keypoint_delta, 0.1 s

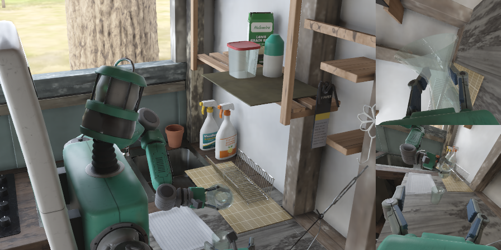R 120 839 1064, -13 18 98, 99 0 14, 116. L 134 854 1330, 99 10 12, -2 87 -49, 37. Base. Camera 1030, 0 39 92, 100 0 0

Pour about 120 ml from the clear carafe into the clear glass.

R500500500 L499520489502466525500525485 B500500500
